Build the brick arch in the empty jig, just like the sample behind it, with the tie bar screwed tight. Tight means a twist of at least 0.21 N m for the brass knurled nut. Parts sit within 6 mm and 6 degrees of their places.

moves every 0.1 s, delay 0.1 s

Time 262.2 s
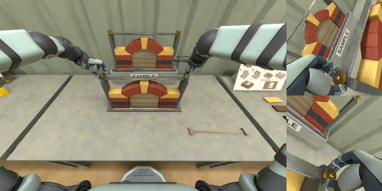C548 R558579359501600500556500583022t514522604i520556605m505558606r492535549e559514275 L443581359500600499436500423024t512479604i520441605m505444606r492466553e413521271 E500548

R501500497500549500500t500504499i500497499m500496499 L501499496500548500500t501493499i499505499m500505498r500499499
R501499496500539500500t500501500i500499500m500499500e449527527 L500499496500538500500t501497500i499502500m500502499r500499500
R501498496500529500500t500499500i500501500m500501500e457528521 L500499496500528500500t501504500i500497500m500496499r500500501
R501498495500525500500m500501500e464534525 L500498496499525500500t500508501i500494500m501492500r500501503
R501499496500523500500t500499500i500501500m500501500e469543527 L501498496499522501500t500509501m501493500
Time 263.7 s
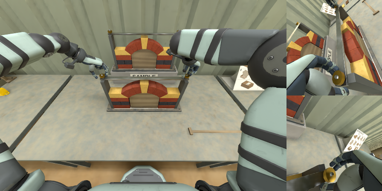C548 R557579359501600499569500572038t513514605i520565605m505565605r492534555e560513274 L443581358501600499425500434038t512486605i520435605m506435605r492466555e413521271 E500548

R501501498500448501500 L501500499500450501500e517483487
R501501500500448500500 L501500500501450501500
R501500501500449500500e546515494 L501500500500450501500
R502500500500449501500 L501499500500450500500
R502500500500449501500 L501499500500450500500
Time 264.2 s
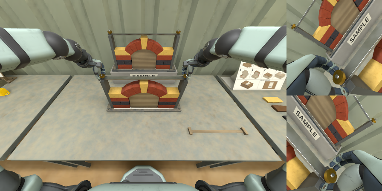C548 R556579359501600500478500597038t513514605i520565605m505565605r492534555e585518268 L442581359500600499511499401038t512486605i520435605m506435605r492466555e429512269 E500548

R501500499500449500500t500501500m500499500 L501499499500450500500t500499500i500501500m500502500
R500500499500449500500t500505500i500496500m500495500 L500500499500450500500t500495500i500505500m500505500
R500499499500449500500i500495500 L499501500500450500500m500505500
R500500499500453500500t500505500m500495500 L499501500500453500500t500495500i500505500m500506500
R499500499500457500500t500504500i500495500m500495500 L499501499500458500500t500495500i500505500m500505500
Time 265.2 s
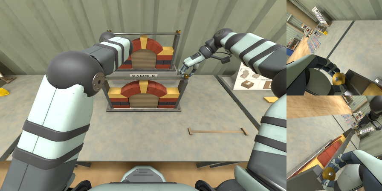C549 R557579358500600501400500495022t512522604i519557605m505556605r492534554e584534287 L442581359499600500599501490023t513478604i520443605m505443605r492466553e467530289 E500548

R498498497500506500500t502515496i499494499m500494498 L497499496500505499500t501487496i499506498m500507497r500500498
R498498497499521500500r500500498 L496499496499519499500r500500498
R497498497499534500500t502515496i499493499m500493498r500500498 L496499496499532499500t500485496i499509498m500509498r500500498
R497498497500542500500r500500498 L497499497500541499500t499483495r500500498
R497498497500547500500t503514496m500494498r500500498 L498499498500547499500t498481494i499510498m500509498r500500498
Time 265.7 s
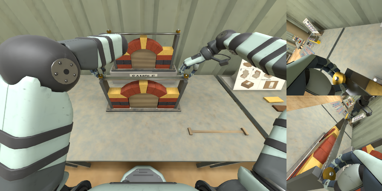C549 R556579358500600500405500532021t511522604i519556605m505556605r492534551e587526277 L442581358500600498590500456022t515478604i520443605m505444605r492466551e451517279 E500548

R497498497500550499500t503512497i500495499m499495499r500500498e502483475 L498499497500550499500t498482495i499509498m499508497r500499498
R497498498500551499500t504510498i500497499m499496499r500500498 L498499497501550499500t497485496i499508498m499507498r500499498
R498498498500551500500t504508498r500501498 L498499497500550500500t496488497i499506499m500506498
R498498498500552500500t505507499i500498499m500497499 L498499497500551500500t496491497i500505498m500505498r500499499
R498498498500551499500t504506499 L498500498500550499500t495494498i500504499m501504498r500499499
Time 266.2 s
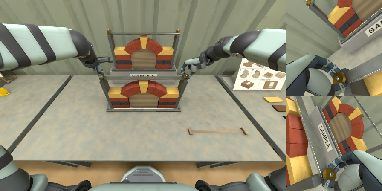C548 R557579359500600500482500598022t512522604i520557605m505556605r492535548e583517267 L442581359499600499507499400022t513477604i520442606m505442606r492465548e425513267 E500548

R497498498501551499500r499501500 L498500498500550499500t496497499i500504499
R497498498501551499500t503507499 L498499498500551500500
R498498499500552500500i499495499 L498499498500552500500t499494499i499505499m500507498
R499499499500552500500t503508498m500495498r500501499 L498500498500551500500t500492498
R499499499500553500500 L498500498500551500500r500499500
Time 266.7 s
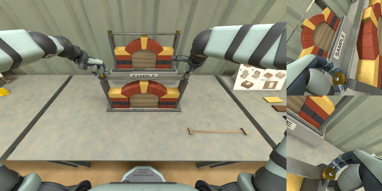C548 R558579359500600500564500577022t513522605i520557605m505557605r491535548e557514276 L443581359499600499429499429023t511478604i520443605m506442605r492464547e413522273 E500548

R499499498500549500500t501504499i500498499m500498499 L499499498500548500500t500497499i500502499m500503499
R500499498500543499500t499500500i500501500m500501500r500499501e441538530 L499499498500542500500t500501500i501500500m500500499r500501500
R499498498500536499500m500502500 L499498497500537500500i500499500m500499500r500501500
R497497499501521500500t500501500i500502501 L499498497500524500500t499501500m500499500
R498499499501504501500t501500500i500502500m500502501 Lt499502500i499499500m500499500
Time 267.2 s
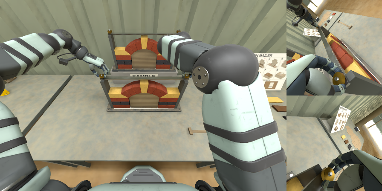C548 R558579359500600500600500508025t512520605i520559605m505558605r491535548e531532290 L443580358499600500400499501026t511479604i521441605m506440606r492465547e416534287 E500548

R502500496500488500500t501498500i500502500m500501500e512483489 L501499497499489500500i500499500
R501499496500475500500t501494500i500505500m500505500e527467478 L501498497500473500500t500506500i500495500m500495500r500500501
R500498497501467500500t500493500i500505500m500506500r500499504e538467476 L501498496500464500500t501506500i500494500r500501504
R501499498501459500500t500495500r500499505 L501499498500457501500i499495500
R501501500500451500500t500498500r500499505 L502501500500452501500i499498500m500499500r500501505
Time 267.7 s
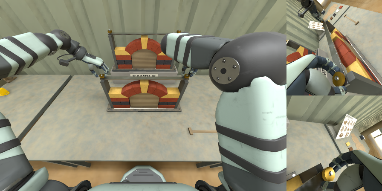C548 R558579359501600500589499546036t513515605i520564605m505564605r491534550e548516279 L443580358500600499408499462036t511484604i521436605m506435606r492465549e413525277 E500548

R501502500500449501500r500500504 L503501500500451500500r500501505
R501501500500449501500 L501501500500450500500t501501501i500501500
R501500499500448500500 L500500499500450501500
R502500499500449500500m501500500 L501499499501451501500t501500500e528485496
R502500500500449500500 L501499500501449501500
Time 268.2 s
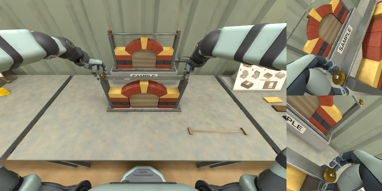C548 R557579359501600500501500600038t513514605i520565605m505565605r491534555e575513267 L442581359499600499488499401038t512486605i520435605m506435606r492467555e421514267 E500548

R502500500500449500500 L501499500500450500500
R502501500500449500500 L501500500500450500500
R501501500499449500500t500503500i500498500m500498500 L501500500500450500500t500498500i500502500m500503500
R501500499499449500500t500505500i500495500m500495500 L500500499500450500500t500495500i500505500m500506500
R500500499500450500500t500505500m500495500 L499500499500451500500i500505500
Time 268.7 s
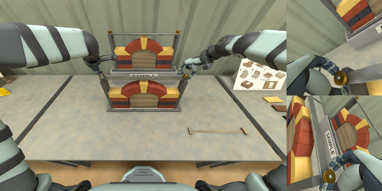C548 R556579359501600500423500564036t513515605i520564605m506564605r491534555e586523275 L442580359500600499568499427036t513485604i520436605m506436606r492467555e447514276 E500548

R499500498500455500500t500505500i500495500m500495500 L499500499500455500500t500496500i500505500m500506500
R499500498500459500500t500505500i500495500m500495500 L499501499499460500500t500496500i500505500m500504500
R499500498500470500500t500508499i499497500m499496499 L500500498500471500500t500498499i500502499m499502499
R498500498499487500500t501518495i499493498m499493497r500500498 L501500499501487500500t501487497i499505498m499505497r500499499
Rt501516495 Lt502485496i499506498m499506497r500500497
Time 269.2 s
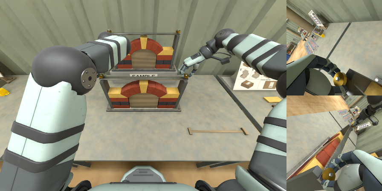C549 R557579358500600501400500496024t514521605i520558605m505557605r491534555e584534287 L442580358500600500599500489025t512481604i520443605m505443605r492467555e467530288 E500548

Rt500516495i499492498m500492498r500500498
Rt500515496m500493498r500500498 L498499497t502485496i499507498m500507498r500500498
R497498498500509500500i499494499r500500498 L496499497499509500500t502485496i499508498r500500498
R497498498500525500500t500514496m500494498r500500498 L496500497499524500500t502483496i499510498m500508498r500500498
R497498498501537500500t500512497i500496499m500495498r500500498 L497499497500535499500t502481495m500508498r500500498
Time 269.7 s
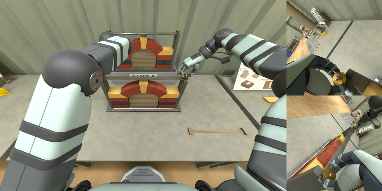C549 R556579358500600500401500513022t513522604i520556605m505556605r491534551e585531283 L441581358499600498596500473021t513479604i520444605m505445604r492466551e461524285 E500548

R497498498501545499500t500510498m500496499r500500498 L497499498500544499500t500480494i499510498r500500498
R497499499500549499500t501509498i500498499m500497499r500501498e502478471 L498500498501549500500t499482494r500500498
R498499499500551500500t502508498r500501498 L499500498501551499500t498486496i499508498m500505498r500499498
R498499499500551500500t502508498i499499500 L499500498500550499500t497490498i499507499m500504499r500499498
R498499499500551500500r500501499 L499500498500550500500t497494499i499506499m500503499
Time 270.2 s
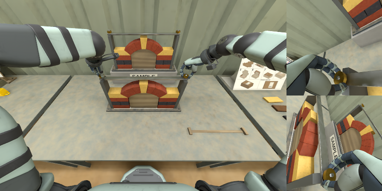C548 R557579359501600500451500587022t511521604i520556605m505557605r491535549e585518268 L442581359499600499539499408021t514477604i520443606m505445605r492466548e434512270 E500548

R499498498500551499500t503509498 L499500498500550500500t497496499i499505499m501503499r500499499
R499498498500551499500t503510498i500497499m500495498r500501499 L499500498499551499500t498498499m501502499r500499500
R499499499500551500500 L500500498499551499500t499499500i499504499r500500502
R500499498500552500500t502508498 L500500497500551500500m500502500r500500503
R500499498500551500500i499496499m500494498r500500499 L500500497500551500500t501499500r500501503
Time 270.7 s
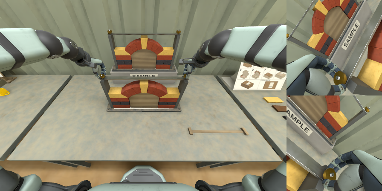C548 R557580359500600499535500594022t512522604i520556605m505558605r491536548e564512270 L443581359499600499456499410023t511478604i520442606m506443605r492465548e415518269 E500548

R500499498500552499500t501509498m500493498 L500500496500552500500t501498499m500503499
R500499498500551499500t501507498m500494498 L500500496500550500500t501499500i500503499m500502499
R501498497500546499500t500503500i500499500m500498500 L500500496500546500500t500499500i500501500m500501500
R502498496500542500500t500499500i500501500m500501500r500500501 L500499496500541500500t500500501i500499500m500499500r500499499
R500498496501532500500 L500499496499534500500t500501500
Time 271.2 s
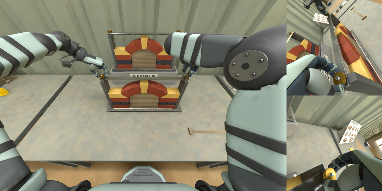C549 R558579358500600499598500520024t513520605i520557605m505558605r491536547e536526286 L443580358499600500401499487024t511479604i520441606m505442606r492465551e414530283 E500548

R498498497501515500500i500501500m500502500 L500499496499520500500i500499500m500499500
R500499496500499500500t500499500i500501500 L500499496500503500500t500502500
R502499495499483500500t500497500i500502500m500501499e517478487 L500498495500484500500t500504500i500498500m500498500
R502499496500472500500t500494500i500506500m500504499r500499502 L500498496500470500500t500507500i500494499m500493499r500501501
R501499497501464500500t500494500r500499504 L501499497500462500500t501506500m500493499r500501503
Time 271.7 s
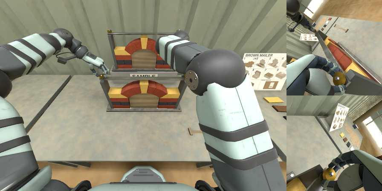C549 R557579358500600499597500523028t513520604i521560605m505561605r491536548e539522283 L443580358500600499401499487029t511481605i520439606m505439606r492465550e414529281 E500548

R501500499500456500500m500503500r500498506 L502500499500455501500i500497499m500495498r500501504
R500501500500450500500i499501500 L502501501500451501500m500499499r500501504
R501502500500449501500r500499504 L502501500500450500500i500501500m500501500
R501501500500448501500e557497480 L501500499500450500500t501500500m500502501r500500502e512483483
R501500499500449501500 L501499499501450501500
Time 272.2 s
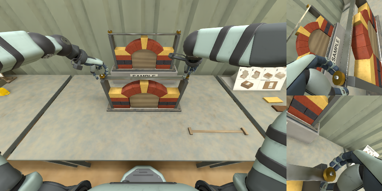C548 R557579359501600500534500594037t513514604i520565605m505565605r491534555e567512270 L442581359500600498456498410039t512486604i520435605m505434605r492466555e416517268 E500548

R501500499500449501500 L501499500501450501500m500501500
R502500500500449500500 L501499500500450500500
R502500500500449500500 L500500500500450500500
R501500500500449500500 L500500500500450501500
R501500500500449501500t500503500i500497500m500497500 L500500499500450500500t500497500i500503500m500503500
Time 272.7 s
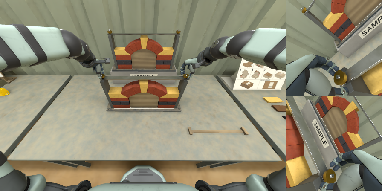C548 R556579359501600500448500586037t513514604i520565605m505565605r491534555e585519270 L442581359499600499540499409038t513486604i520435605m505435605r492466555e438512272 E500548

R500500499500449501500t500505500i500495500m500495500 L500500499500450500500t500495500i500504500m500505500
R499500498500450500500 L499500499499452500500i500504500
R499499499500455500500t500504500i500495500m500495500 L499500499499455500500t500496500i500504500m500505500
R499499499500461500500t499499500i500495500m500495500 L499501498500460500500t500501500i500504500m500504500
R498500498500475500500t500507498i500497499m500498499 L502500499501476500500t501500500i500504500
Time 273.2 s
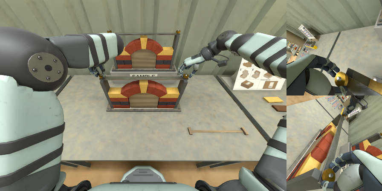C548 R557579359500600501400500504027t513518604i520558605m505558605r491534555e585533286 L441580358500600499598500482029t512483605i520441605m505442605r492466555e464526287 E500548

R498500498500491499500t501519495i499492498m500492497r500500498 Lt502492499i500502500m500502499r500500499
Rt502527491i499488496m500489495 L498499496500499499500t502480495i499507498m500508497r500500498
R498497495500500500500t502526491i499487496r500500497 Lt503471490i498512497m500513495
Lt501479493i499509497m500510496r500500498
Rt505522493i499490497m499492497r500500498 Lt501482495m500508498r500500498
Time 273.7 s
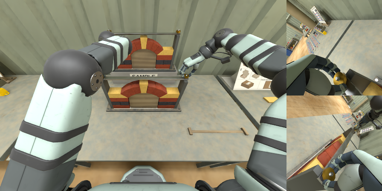C549 R557579358500600501400500495020t510522604i520556605m506555604r491534552e584534287 L442580358500600499599500489021t513478604i520443605m505444604r492466553e467529288 E500548

Rt505518495i498491498m499493498r500500498 Lt500487497i499507498m500506498r500500498
R497498497500508500500t505513497i499495499m500496499r500500498 L497500497500508500500t500490498i499505499m500504499r500500498
R497498497500525500500t505511497i499496499m500497499r500500498 L496500497500523501500t500492498i499503500r500500498
R497498496500538500500t504508498i499497499m500499499r500501498 L497500497500536500500t500492498m500503499r500500498
R496498496500545500500t504506499i499498500m500499500r500501498 L498500497500544500500r500500498
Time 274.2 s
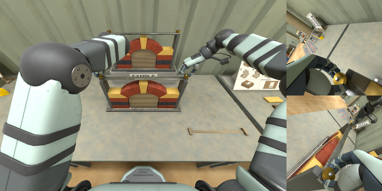C549 R556579358500600501404500527022t511522604i520557605m505556604r491534550e586528280 L441580358499600499591500459023t514479604i520443605m505444605r492466550e456519281 E500548

R496498497499550500500i499496499r500501498e502478470 L498500498500549500500t498492498i499504499r500500498
R497498497500551500500t505510498i500495499m500497500 L498500498500550499500t498491498i499505499r500499498
R498499498500552500500i500496499m500497499r500501499 L499500498500551499500m500504499
R498499498500552500500t505513497i500494499m500494498r500501499 L499500498500550499500t498491498i500507499r500499499
R498499498500552499500 L499500498500550499500i500507498m500505498r500499499
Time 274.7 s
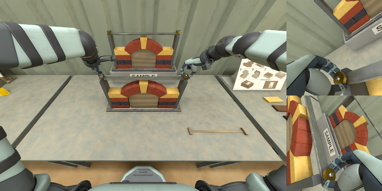C548 R557579359500600500467500594022t511521604i520556605m505557605r491536547e583516267 L442580359499600499521499402023t513478604i520442606m505443605r492465548e429512268 E500548

R498499498500553499500t505511498 L499500498500551500500t499492498
R497498498500552500500t505510498 L498500497500551500500t500493498i499506498m500505498
R498499498501552500500t505509498m500495498 L499500497500551500500
R498499498501552499500t505508498i499495499m500496499 L499500498500550500500
R499498498500552499500t504507499i499496499 L499500497499550500500t502490498i499507499m500507498
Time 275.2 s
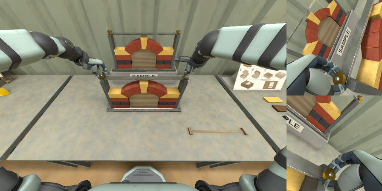C548 R557579359500600500553500585022t513522604i520557606m505556605r491536547e558512273 L443581359499600500439499421023t511478604i520442605m505443605r492464547e413520271 E500548

R499499498500551499500t503505499i499496499m500497499 L498500497499550500500t502491498i499506499m500506498
R500499498501547499500t501502500i500498500m500499500 L499499497500545500500t501497499i500502499m500502499
R500498497501542500500t499500500i501500500m500501500 L499499497500540500500t500501500i500500499m500499500
R499498497501532500500i500501500 L499499497499533500500t499501500
R497498498501516499500t500500499i500501500m500501500 L499498497499519500500t500502500i500499500
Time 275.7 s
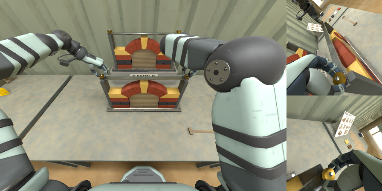C549 R558579358500600500599501514024t512520605i521558606m505557605r491536547e532530289 L443580359500600500400500494025t511478604i520441605m505441605r492464547e415533286 E500548

R500499497500500499500t501499500i499501500m500501500 L500498496500502500500m500500499
R502498495500484500500t500497500i500502500m500501499e518478487 L501498496500483500500t500504500i500499500m500498500
R501498495500472500500t500494500i500507499m500505499r500499502e532465477 L501498496500469500500t500506500i500495500m500495500r500501502
R501498497501464500500t500494500i500506499m500507499r500498505e541468476 L501498497500462500500t501506500i499495500m501494500r500501504
R501500499501456501500i499505499m501505500r501498506 L501500499500455501500i499497500r500502505
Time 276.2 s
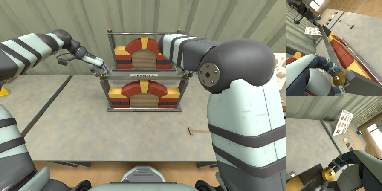C548 R557579358501600499593500536033t512517604i520563605m505562605r491536548e544519281 L443580358500600500404500473033t511483604i520437605m505437605r492465548e413527279 E500548

R501501500500451501500i500501500m501501501r500499505 L502501500500451501500m501499500r500501505
R501501500500449500500r500500504 L502501500500450500500m500501500r500501504
R501501500501448500500 L501500499500450500500r500500503
R501500499500449501500i500499500r500500502 L500499499500450501500e522484491
R502500499500450501500 L501499500501450501500r500500501
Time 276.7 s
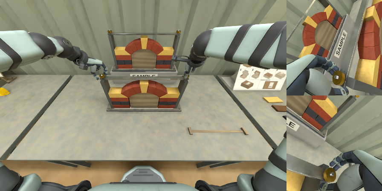C548 R557579359501600500525499597038t513514604i520565605m506565605r491534555e572512268 L442581359500600499465499406038t512486604i520435605m505435605r492466555e419515267 E500548

R501501500500449500500 L501500500501450501500
R502500500500448500500 L501500500500450500500
R502500500500448500500 L501500500500450500500
R501500499500449500500t500503500i500497500m500496500 L500500500500450500500t500498500i500503500m500503500
R500500499499449500500t500505500i500495500m500495500 L499500499500449500500t500496500i500504500m500505500
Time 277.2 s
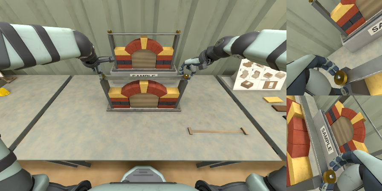C548 R556579359501600501433500574038t513514604i520565605m506564605r491534555e586521272 L442580359499600499557500418038t512486604i520435605m505435605r492466555e443513274 E500548

R500500499499451500500m500494500 L499500499499452500500i500504500
R500500499500457500500t500504500i500496500m500494500 L499501499499457500500t500496500i500504500m500505500
R499499498500461500500t500504500i500496500 L499501498500461500500i500504500m500505500
R498499497500474500500t500504500i500496500 L501500498501475500500t501502500i500504500
Rt500503499i500499500m500498499 Lt502495500i500501500m500502500
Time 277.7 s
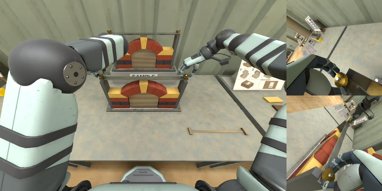C548 R557579359500600501400500499026t513519605i520558605m506557606r491534555e584534287 L442580358499600500599501486028t511483604i519441605m505443605r492466555e467529288 E500548

Rt500512497i499496499m499494497r500500498 L499499497500499499500t502483496i499507498m500507497r500500498
Rt501521494i499492498m499490496 Lt503471491i499513496m499513494
Ri499493498m499491497r500500497 Lt503472490i499514496m499513494r500500497
R498499499500501500500i499494498m500491497 L498500498499501500500t501479493i499512497m500511496
R498499499500514500500t501517495r500500498 L496500498499513500500t501481494m500510497r500500498
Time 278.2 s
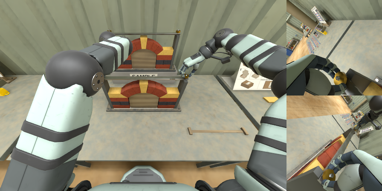C548 R557579358500600501400500496021t513521604i520554604m505555605r491534553e584534287 L442580359500600500599500489021t513477604i520443605m504445604r492466553e467530289 E500548

R498499500500531500500t500515496i499496499m500492497r500500498 L496500499499530500500t501484495i499509497m500508497r500500498
R497499499500542499500t500512497i499497499m500493498r500500498 L497500499500541500500t502486496i499507498m500505498r500500498e458464471
R498500499500547499500t499510497m500494498r500500498e504477470 L498500499501546499500t501490498i499505499m500503499r500500498
R498500499500550500500t500509498i500498500m500495499r500500498 L499500499500549499500t500492499i499503500m501501500r500500498
R499500499500551500500t501508498i500499500r500501498 L499501499500550500500t499494499r500499498
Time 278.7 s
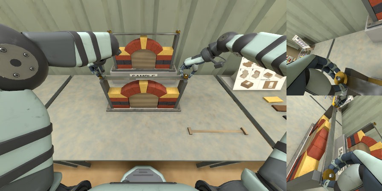C548 R556579359500600500420500560022t512521604i519554604m505556605r491534550e587522272 L442580359499600499572500430022t514478604i520443605m505446605r492466550e444513274 E500548

R499500499500551500500t502509498r500501498 L500501499500550500500t499495499i499504499m500501500
R499500499500551500500r500501498 L500501498500551499500t498497499i499504499
R500500499500551500500t502508499 L500501498500551499500t499498499i499503499r500499500
R500500498499551499500 L500501498500550500500t499497499i499506499
R500500498499551499500 L500501498500550500500t500494499m501504499
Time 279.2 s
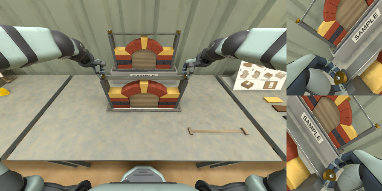C548 R557579359500600500514500599022t512521604i520555605m505557606r491535547e573512268 L443580359499600500476500403023t512478604i520441605m505444605r492465548e420514267 E500548

R500500498500552500500 L500500497499551500500t500491498i499508498m501505498r500499499
R500500497500552500500t501505499m500494498r500501500 L500500497499551500500t501489498m500506498
R501500497500551500500t500504499i500499500m500495498 L500500497500550500500t501491498
R501500497500548500500t500502500m500497499 L500500496500547500500t501495499i500504499m500503499
R500500496500540500500t499501500i500499500m500499500r500499500 L499500496500539500500t500499500i500501500m501500500
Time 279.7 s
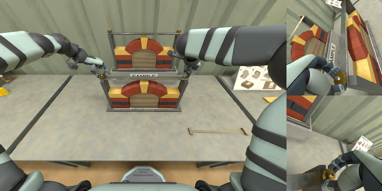C549 R558579359500600500585500552023t513521604i520556605m506557606r491536547e545518280 L443580359499600501410500455022t512478604i519442605m505444605r492464547e414526278 E500548

R500499496500531500500t499500500i499500500m500501500r500499500 L499500496499530500500t500501500i500499500m501499500r500500501
R501499496499528500500i500501500 L500499496499527500500
R498499497500519500500t500499500m500501500e474539524 L500499496499520500500t500502500i500499500m500499500
Ri500501500m500502500 L500499497500510500500i500499500
R501500496500493500500t500496500i500502500m500503500 L500498496500495500500t500504500i500496500m500497500
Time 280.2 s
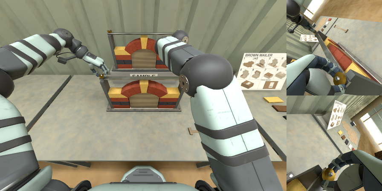C549 R557579358500600501600500504027t513520605i520559605m506561607r491535547e530534291 L443580358500600500400500504026t512479604i520440605m505441606r492464548e415535287 E500548

R502500495499481500500t500494500i499506500m499506499r500499503e523472484 L500499496500481500500t501506500i500494500m500493499r500502503
R501498496500474500500i499507500m499506499r500499505 L501498497500474500500i500496500m500493499r500502505
R501498498501471500500m500503499r500498505 L501498498500471501500r500502505
R502500500500462501500i500501500r500499505 L502500500500463501500m500499500r500501504
R501502501500453501500m500498500e554478474 L503501501500455500500m500501500e500479473
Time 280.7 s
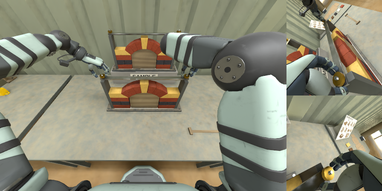C548 R558579359501600500585500553039t512514605i519566606m505566605r491533553e548517280 L443580359499600500411499455038t512485604i520435605m505433605r492466554e414524277 E500548

R500501499500449501500r500501503 L502501499500450500500t500501500r500500502
R501500498500449501500m500499500 L501500498500450501500m500501500
R501500499501449500500 L501499499501450501500
R501500500501448500500 L501499500501450501500
R501500500500448501500 L501499500500450500500
